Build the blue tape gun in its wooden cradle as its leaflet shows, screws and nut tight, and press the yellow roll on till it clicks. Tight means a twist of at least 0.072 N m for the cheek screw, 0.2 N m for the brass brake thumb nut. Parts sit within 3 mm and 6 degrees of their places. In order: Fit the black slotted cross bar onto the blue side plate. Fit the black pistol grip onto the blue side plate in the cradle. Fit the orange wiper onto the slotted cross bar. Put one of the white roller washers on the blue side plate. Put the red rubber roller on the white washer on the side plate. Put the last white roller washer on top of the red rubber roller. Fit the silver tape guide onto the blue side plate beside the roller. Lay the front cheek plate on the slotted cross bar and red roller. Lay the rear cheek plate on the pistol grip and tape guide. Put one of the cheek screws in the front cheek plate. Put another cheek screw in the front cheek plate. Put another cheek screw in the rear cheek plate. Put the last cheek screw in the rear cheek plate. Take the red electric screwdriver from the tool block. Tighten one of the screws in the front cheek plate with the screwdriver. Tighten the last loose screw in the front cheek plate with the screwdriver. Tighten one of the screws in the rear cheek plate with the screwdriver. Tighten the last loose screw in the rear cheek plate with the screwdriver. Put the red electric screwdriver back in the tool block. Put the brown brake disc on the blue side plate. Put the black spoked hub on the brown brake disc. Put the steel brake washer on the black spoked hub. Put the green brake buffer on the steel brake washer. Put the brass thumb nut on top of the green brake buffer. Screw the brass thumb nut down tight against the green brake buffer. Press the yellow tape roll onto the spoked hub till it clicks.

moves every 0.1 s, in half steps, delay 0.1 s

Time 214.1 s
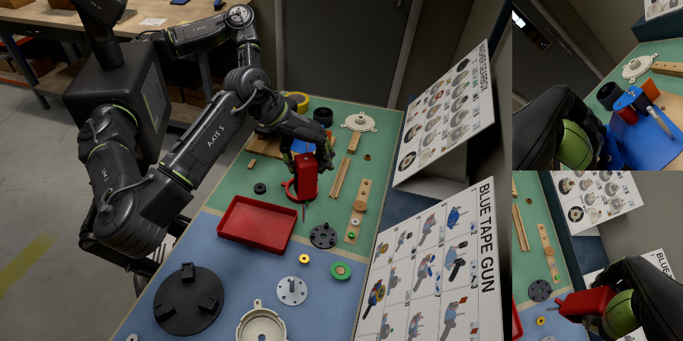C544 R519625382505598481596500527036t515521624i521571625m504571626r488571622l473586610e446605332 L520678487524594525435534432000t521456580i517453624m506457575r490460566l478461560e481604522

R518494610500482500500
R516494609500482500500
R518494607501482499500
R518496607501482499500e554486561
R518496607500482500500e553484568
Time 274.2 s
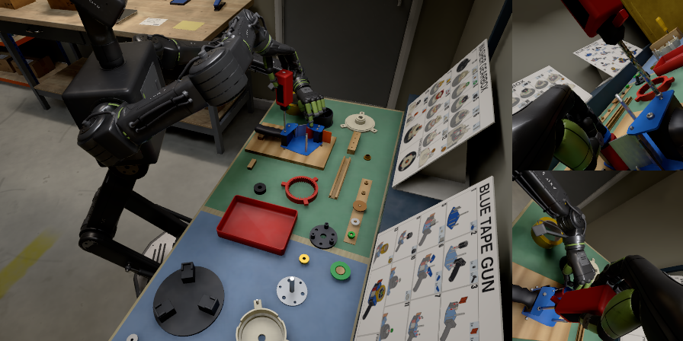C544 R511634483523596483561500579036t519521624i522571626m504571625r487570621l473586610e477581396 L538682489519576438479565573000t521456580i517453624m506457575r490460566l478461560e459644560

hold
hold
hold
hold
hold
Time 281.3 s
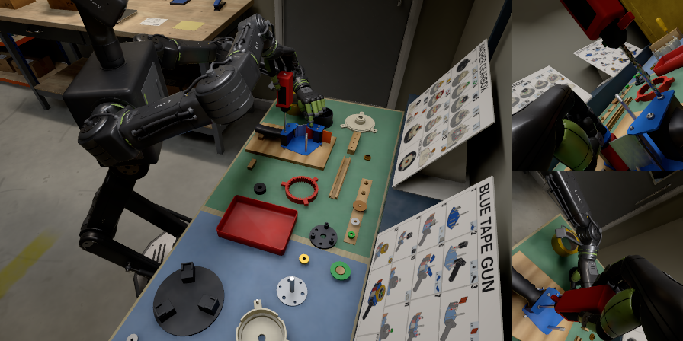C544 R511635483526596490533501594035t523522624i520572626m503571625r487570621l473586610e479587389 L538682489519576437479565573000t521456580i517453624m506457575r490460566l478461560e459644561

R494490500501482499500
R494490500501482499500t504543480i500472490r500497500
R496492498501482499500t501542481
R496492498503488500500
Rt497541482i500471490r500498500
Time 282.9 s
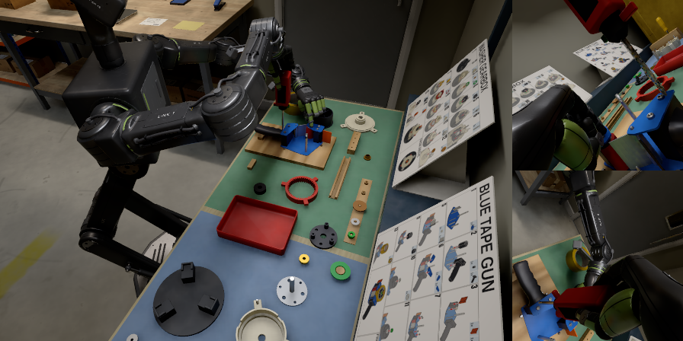C544 R511634482529596500501500600033t526523624i519573626m503569625r488566621l473586610e481595385 L538682489519576438479565573000t521456580i517453624m506457575r490460566l478461560e459644560

R499472499t491542482 L496478501
R497476497 L494478500i502509496
Rt492543481 Li501502499
Li499492504
Rt494543481i501473491 Li498491504
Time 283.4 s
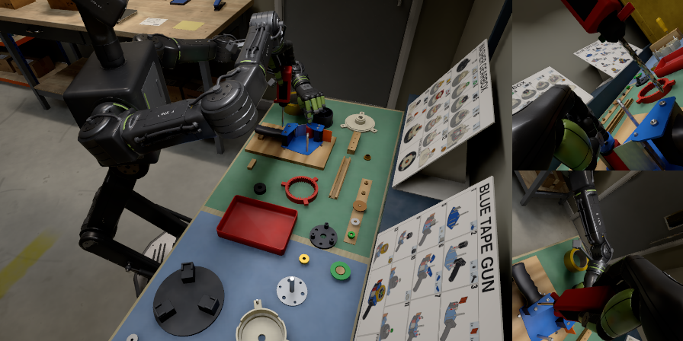C544 R511630483528596500501500600035t521521624i519572626m503570625r488568622l473586610e481593386 L537679489518577438478564573000t521456580i519463620m506457575r490460566l478461560e458642562

Li499494503
L499496499i499496501
L499496499
Ri499475491r500492497
R496496498 L497496497
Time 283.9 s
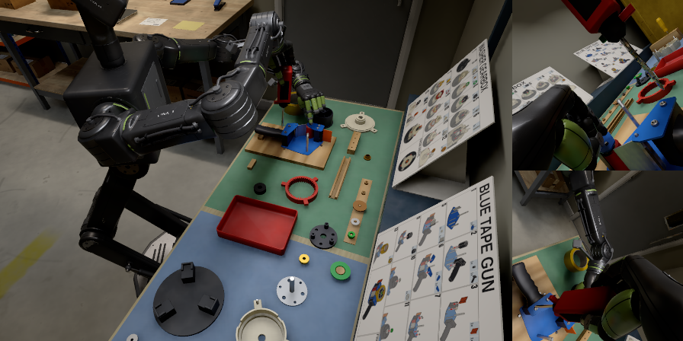C544 R511630482528596500501500600036t517520624i522571626m504571625r488570622l473586610e481593386 L537679489518577438478564573000t521456580i518455624m506457575r490460566l478461560e458642562

Li499498501
Rt500544481i498476492r500493498
hold
L499484499i500499500
L499460499
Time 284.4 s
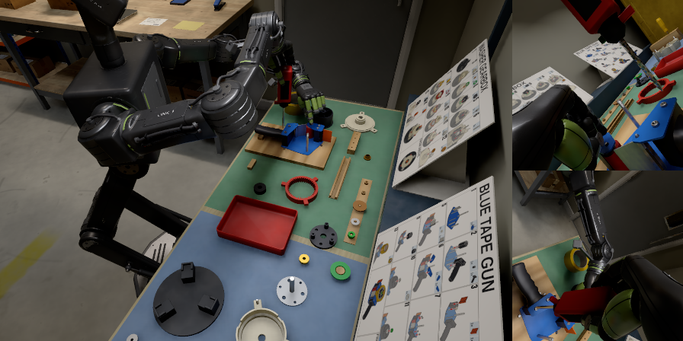C544 R511630482528596500501500600036t516520624i521570625m504571625r488571621l473586610e481593386 L537679489518577438479564573000t521456580i517453624m506457575r490460566l478461560e458642562

Rt501544481 L497434497
L497416497
L499412499
L497420500
Rt502544481 L496444498
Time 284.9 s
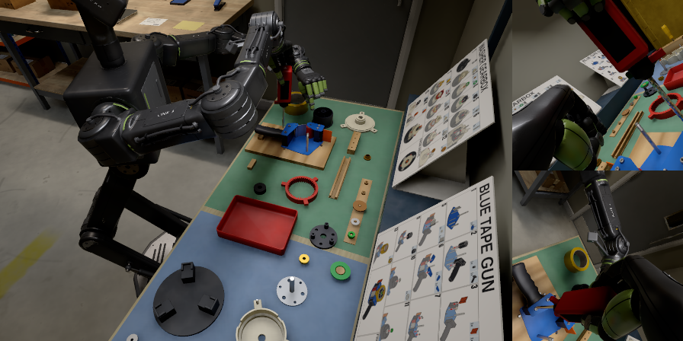C544 R511630482528596500501500600036t516520624i521571625m504571625r488571621l473586610e481593386 L538660489519576438478564573000t521456580i517452624m506457575r490460566l478461560e458632566

L497474497
hold
hold
hold
Rt503544481
L495498497
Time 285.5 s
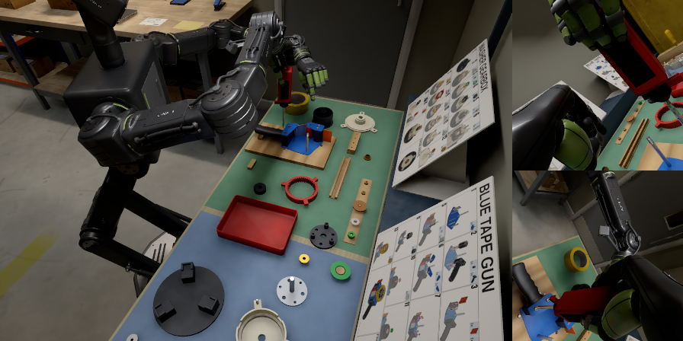C544 R511630482528596500501500600036t517520624i521571625m504571625r488571621l473586610e481593386 L538655489518576438478565573000t521456580i517452624m506457575r490460566l478461560e458630566

hold
hold
hold
hold
L502490496499498499500
L507476493495494497500
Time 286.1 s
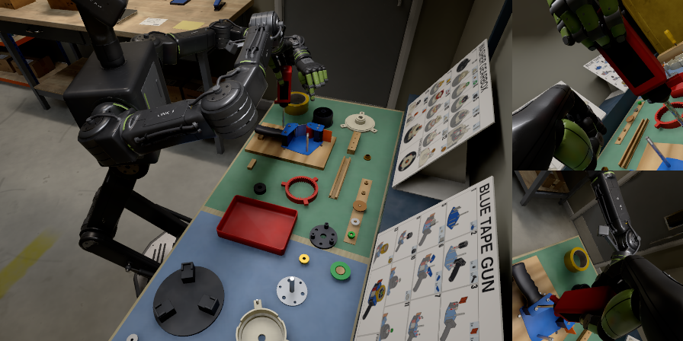C544 R511630482528596500501500600036t519520624i521571625m504571625r488570621l473586610e481593386 L537655489519576438478565573000t521456580i517452624m506457575r490460566l478461560e458630566

L512462489491490492500e501488501
L518450490486486491500e500486503
L522434491482482489500e498486504
L525424492481478488500e498486504
L527418495479472489500e495484507
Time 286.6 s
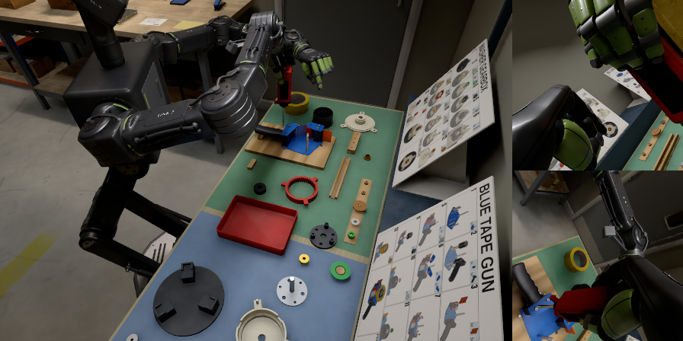C544 R511630482528596500501500600036t519520624i521571625m504571625r488570621l473586610e481593386 L543642487532566433475575562000t521456580i517452624m506457575r490460566l478461560e458628567

L528412502478468493500e494482508
L526412509478466496500e494478508
L525414513479462497500e494476508
Re500496503 L520424520481460503500e490480509
Re500498503 L515438526484460509500e488480511
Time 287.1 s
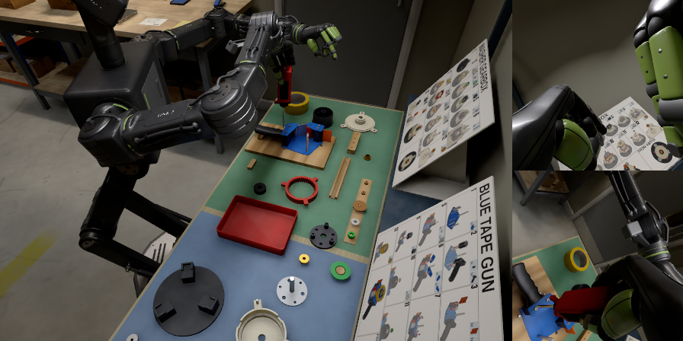C544 R511631482528596500501500600036t519520624i521571625m504571625r488570621l473586610e481593386 L552619490556551435463586536000t521456580i517452624m506457575r490460566l478461560e455621570

L510450529486460515500e488480511
L500472530493462522500e484476512
L488488529498464528500e485476510
L476506527502466533500e485480510
L463520525506472537500e482476510
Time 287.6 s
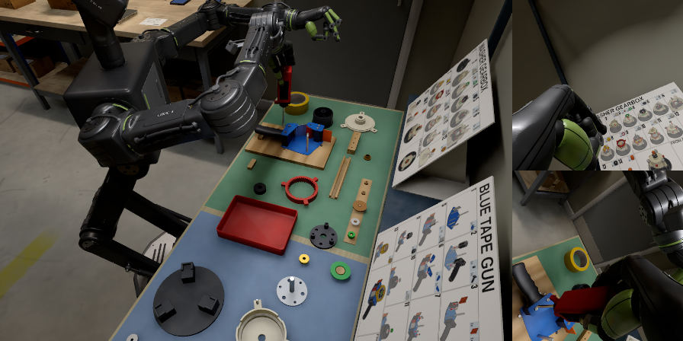C544 R511630482528596500501500600036t519520624i521571625m504571625r488570621l473586610e481593386 L553611499566559453438578512000t521456580i517452624m506457575r490460566l478461560e451615573

L451534523513476542500e482476510
L437546519519480545500e484480509
L425544515520486544500e482480510
L418552516521492545500
L414548515523496544500
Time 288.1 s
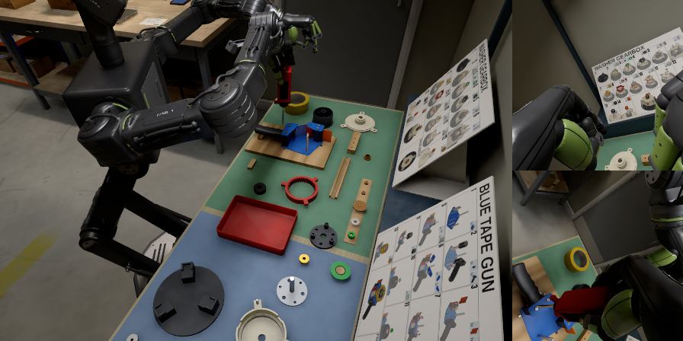C544 R511630482528596500501500600036t519520624i521571625m504571625r488570621l473586610e481593386 L536623506544586474412546506000t521456580i517452624m506457575r490460566l478461560e446610576

L414542515525498540500
L418536514525502537500
L424530514522504534500
L433524512518504529500
L446516511514502522500
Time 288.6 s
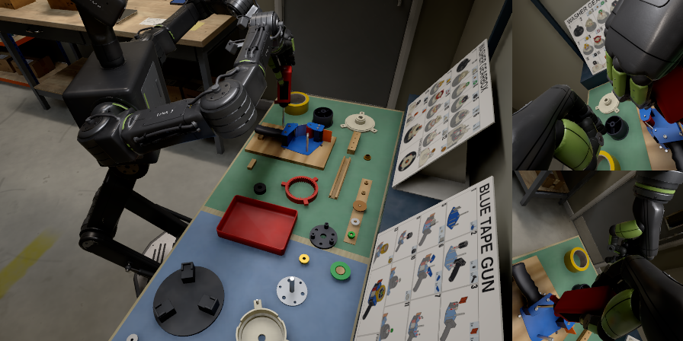C544 R511630482528596500501500600036t519520624i521571625m504571625r488570621l473586610e481593386 L513635511511599493401512512000t521456580i517452624m506457575r490460566l478461560e441606578

L458510507512502516500
L473504503506502510500
Rt503545481m500487495r500494498 L489500499504502504500
L496498498501500501500
hold
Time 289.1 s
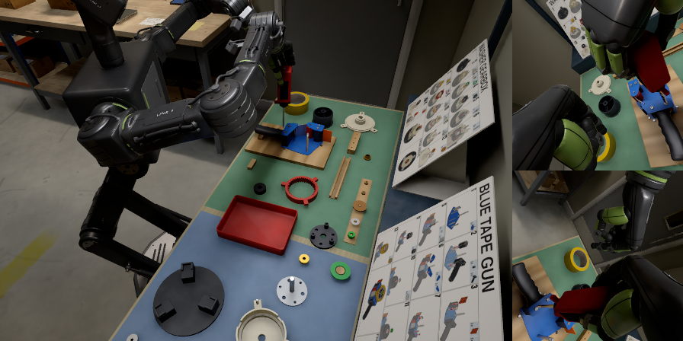C544 R511630482528596500501500600036t520520624i521571626m503570625r487569621l473586610e481593386 L505637513500600500401500515000t521456580i517452624m506457575r490460566l478461560e440606579

hold
R496486477500506500500
R494476454500512500500t499544482r500496499
R494478427501518499500
R491490406500524500500e469488423
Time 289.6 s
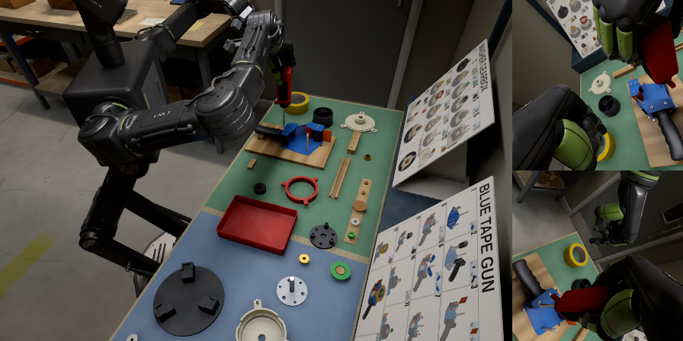C544 R511628474529596498509500600035t521521624i520571626m503570625r487569620l473586610e478591378 L505637513500600500401500514000t521456580i517452624m506457575r490460566l478461560e440605579

R491496393500526500500e461490414
R492496392499526499500e457496415
R492496392499528499500e454502418
R491498393500528500500e451506423
R491496393500528500500e446510425
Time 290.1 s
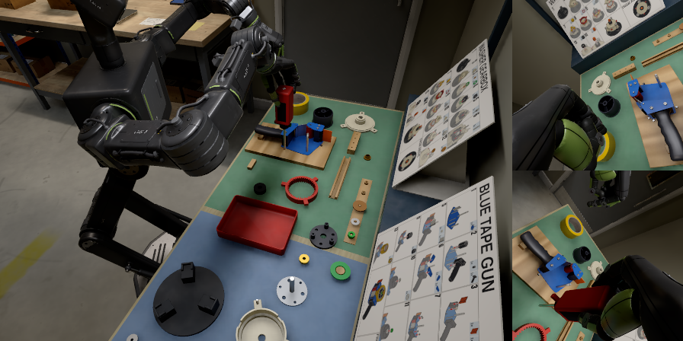C544 R509628447528596491532499595035t521521624i520571626m503570625r487569620l473586610e469590359 L505637512500600500401500514000t521456580i517452624m506457575r490460566l478461560e440606579

R492496392500528500500t498544482i500474492e443514430
R492496392500528500500e440520433
R491496390497528500500e438520440
R492496392497528500500e437522444
R492496395500526500500e436526450
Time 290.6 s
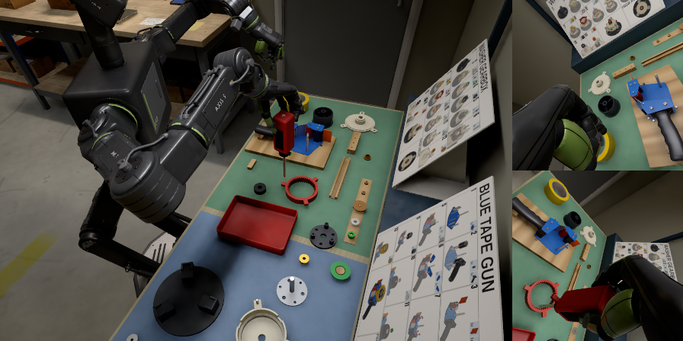C544 R508628417525595484556499583035t520521624i521571626m503570625r487569621l473586610e453595339 L505637512500600500401500514000t521456580i517452624m506457575r490460566l478461560e440606579

R492496395500526500500e436528455
R492498392499528499500t498544481e436530461
R491496393499528499500e438530467
R492496395497528500500e444528473
R492496395497528500500
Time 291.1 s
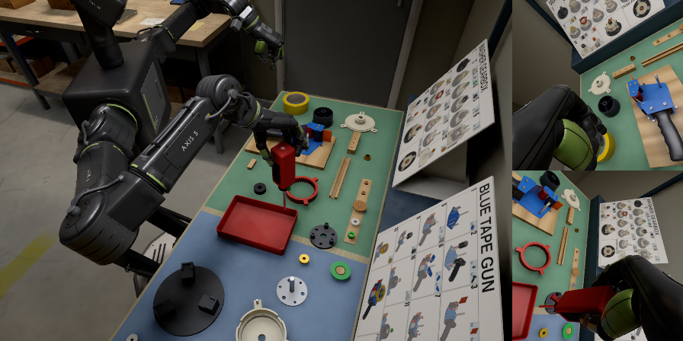C544 R506628388521595478575498566035t519521624i521571626m503571625r487570621l473586610e434603327 L505637512500600500401500514000t521456580i517452624m506457575r490460566l478461560e440606579

R492498395500528500500
R492496395500528500500
R494496393497528500500
R494496393497528500500
R492496395499528499500
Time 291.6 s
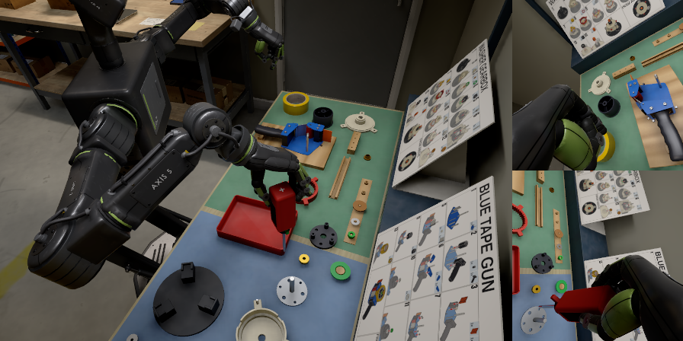C544 R505628358515595473590499544035t519521624i521571626m503571625r487570621l473586610e420612322 L505637512500600500401500514000t521456580i517452624m506457575r490460566l478461560e440606579

R492496395499526499500
R493496396497526500500
R493496396497528500500
R492496398497528500500
R492494395499528499500
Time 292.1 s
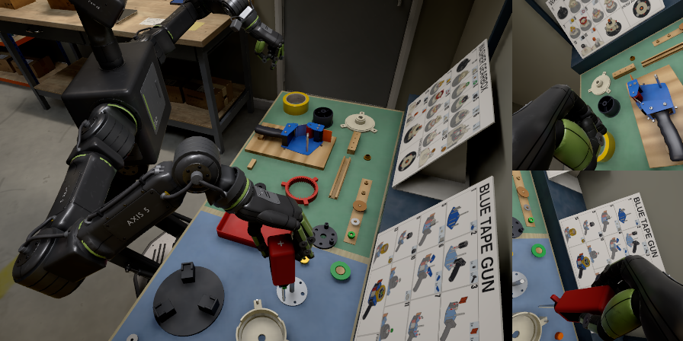C544 R504628328507595470598499519035t519521624i521571626m503571625r487570621l473586610e412616320 L505637512500600500401500514000t521456580i517452624m506457575r490460566l478461560e440606579

R492494395499528499500
R493496396497528500500
R493496396497528500500t498544481
R493494396496528498500
R493494399496526498500
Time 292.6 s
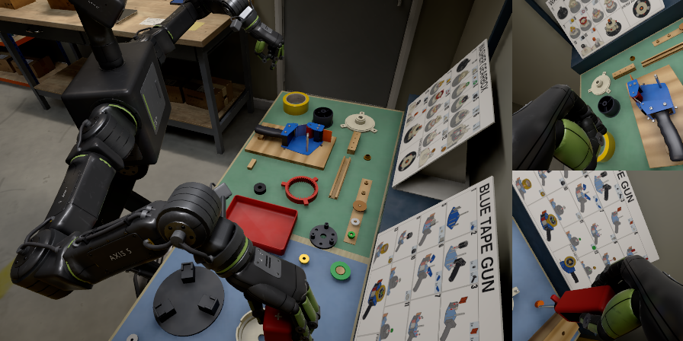C544 R502628298499595469600498493036t519521624i521571626m503571625r487570621l473586610e411617320 L505637512500600500401500514000t521456580i517452624m506457575r490460566l478461560e440606579

R493494405497524500500
R494494412499524499500
R496498423497522500500
R497504439497516500500
R498512462496510498500
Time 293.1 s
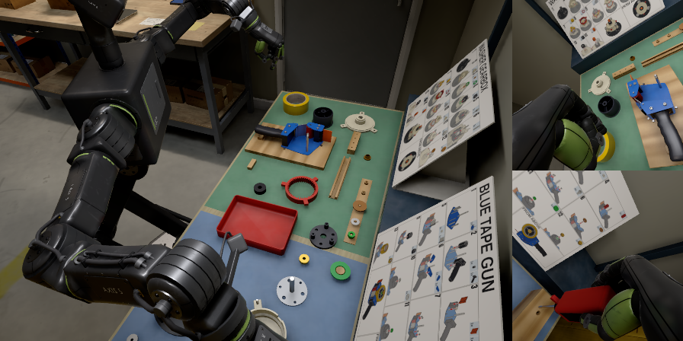C544 R500629273492595469596499471036t518521624i521571626m503571625r487570621l473586610e417614321 L505637512500600500401500514000t521456580i517452624m506457575r490460566l478461560e440606579

R500520482496506498500
R499514496
hold
R498494504500500500500
hold
